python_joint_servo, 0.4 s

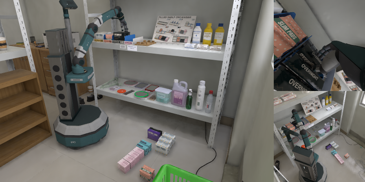R joints -48 28 42 81 -20, 453 444 1048, 9 -22 -97, 42 89 -16, 37, tips 15 21 124, 21 73 125, 4 73 125. Torso joints 348. Base. Camera 683 -1653 1253, -4 92 -40, 100 4 -1
arm.servo_j([-0.843, 0.486, 0.731, 1.417, -0.357])
arm.gripper.move(0.037)
arm.move_thumb(0.015, 0.021, 0.124)
arm.move_index(0.021, 0.073, 0.125)
arm.move_middle(0.004, 0.073, 0.125)
torso.move(0.348)
base.move(0.000, 0.000, 0.000)

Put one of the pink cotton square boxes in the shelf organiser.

arm.servo_j([-0.846, 0.620, 0.362, 1.600, -0.359])
arm.gripper.move(0.049)
arm.move_thumb(0.015, 0.015, 0.124)
arm.move_index(0.021, 0.079, 0.125)
arm.move_middle(0.004, 0.079, 0.125)
